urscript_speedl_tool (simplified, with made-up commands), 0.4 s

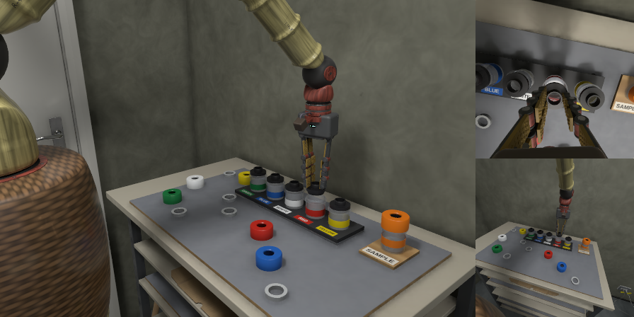R 194 379 955, 0 100 0, 77 0 -64, 27. Base. Camera 1360, -1 31 95, 100 3 0

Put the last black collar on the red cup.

speedl(in_tool([0.000, 0.000, 0.041, -0.01, 0.01, 0.00]), a=5)
rq_move(213)
set_base([0.000, 0.000, 0.000])
